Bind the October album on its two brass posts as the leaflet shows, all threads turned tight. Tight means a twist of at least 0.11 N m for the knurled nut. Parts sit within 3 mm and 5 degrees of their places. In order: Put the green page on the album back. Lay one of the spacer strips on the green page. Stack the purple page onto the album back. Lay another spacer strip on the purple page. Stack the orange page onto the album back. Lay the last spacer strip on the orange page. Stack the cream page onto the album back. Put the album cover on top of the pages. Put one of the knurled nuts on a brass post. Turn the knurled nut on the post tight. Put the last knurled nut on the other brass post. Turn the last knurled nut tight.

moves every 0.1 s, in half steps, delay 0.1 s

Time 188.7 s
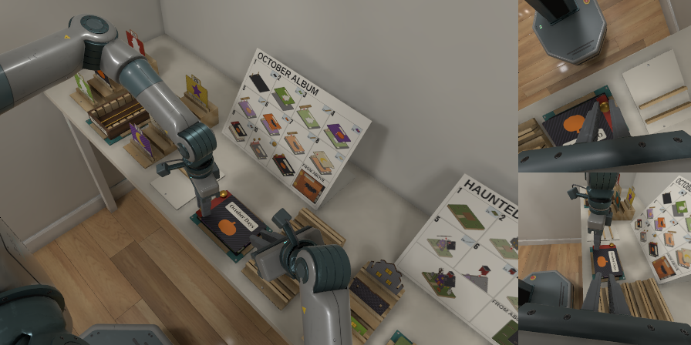C551 R509687354466573560587500549016e531678238 L474722394500600500454500589021e411627444

L498498499500550500500
L498498499500548500500
L498498499500540500500
L498498499500532500500
L498498499500524500500
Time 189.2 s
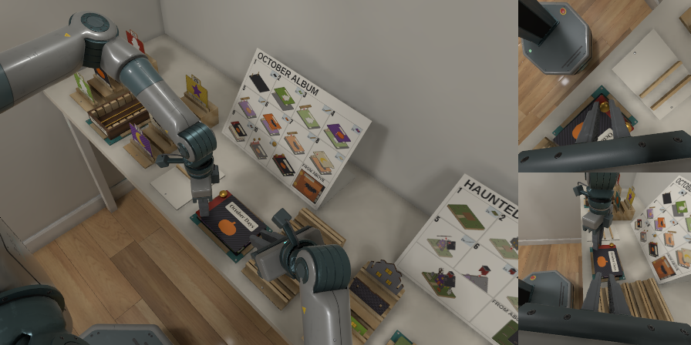C551 R509687354466573560587500549016e531678238 L474722394500600500487500599021e412626444

L498498499500520500500
L498498499500518500500
L498498499500496500500
hold
hold
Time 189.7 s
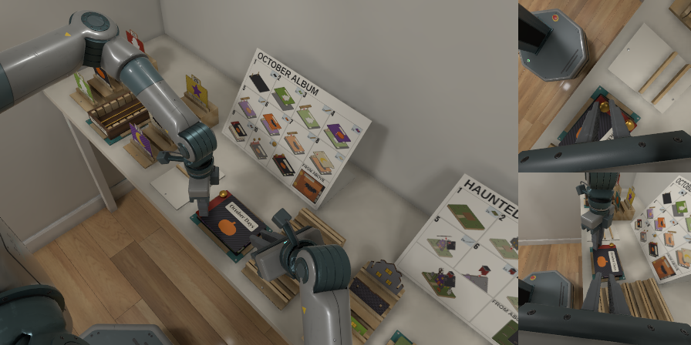C551 R509687354466573560587500549016e531678238 L474722394500600500497500600021e412625444

hold
hold
R498498499500500500540 L498498499500498500539
R498498499500500500540
R498498499500500500534
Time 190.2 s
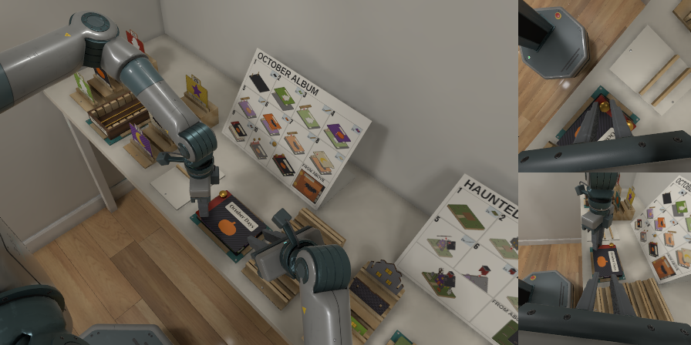C551 R509687354466573560587500549041e531678238 L474722394500600500492500600041e412625444

hold
L497496501
L497490501
L496480501501500498500
L493468502501500496500
L487456506505500491500
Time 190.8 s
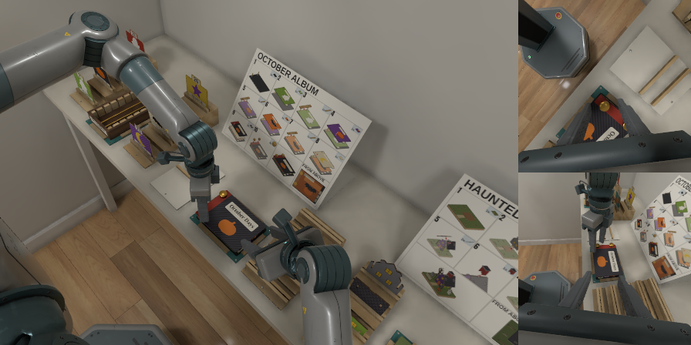C551 R510687354466573560587500549060e531678238 L474721394500600500492500600060e412625444

L479448514509500484500
L470442522516500478500
L462440527520500471500
L456440532522500465500
L453440535523500461500
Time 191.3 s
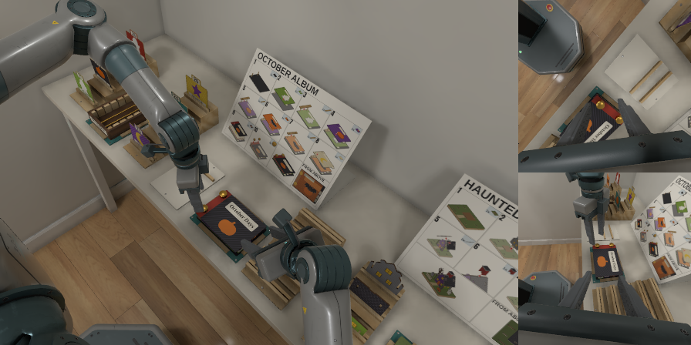C551 R510687354466572560587500549060e531678238 L471712397510599507492493599060e405619448

L451440534523500461500
L453442533525500464500
L457446528521500467500
L467456523517500474500
L476468515513500481500
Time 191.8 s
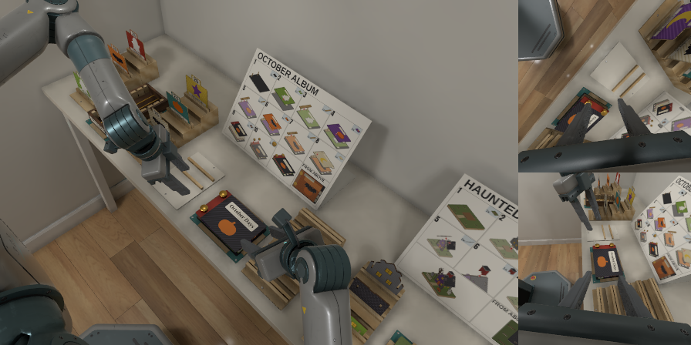C551 R509687354466573560587500549060e531678238 L462700404534591523489480597060e389616453

hold
hold
L496496501501500498500
L498498499
hold
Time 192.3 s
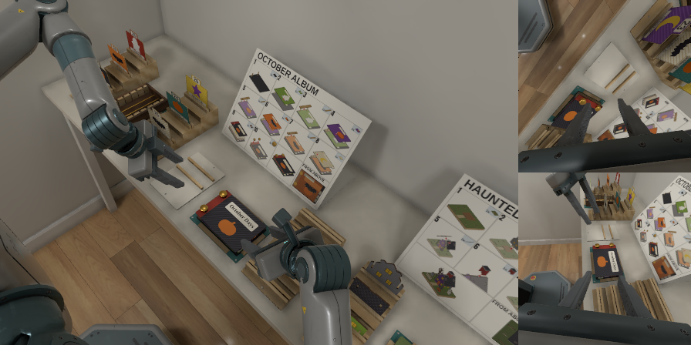C551 R509687354466573560587500549060e531678238 L459697406542587527487476596060e384617454

hold
hold
hold
L498500499
hold
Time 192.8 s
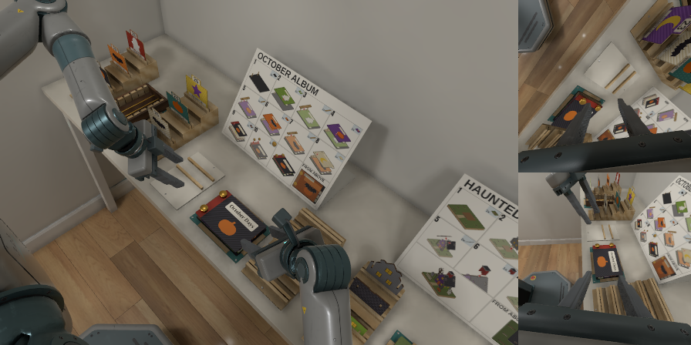C551 R509687354466573560587500549060e531678238 L459697406542587527487476596060e384617454

hold
hold
hold
hold
hold
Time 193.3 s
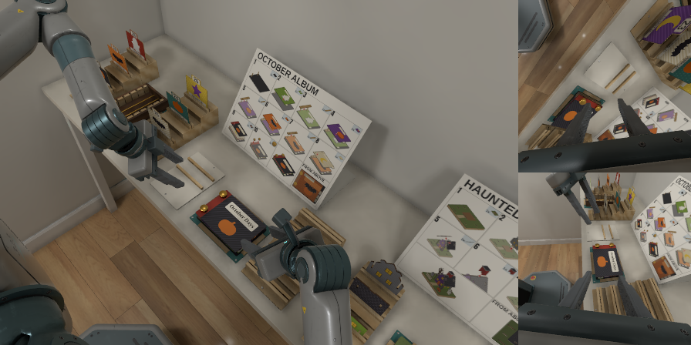C551 R509687354466573560587500549060e531678238 L459697406542587527487476596060e384617454

done
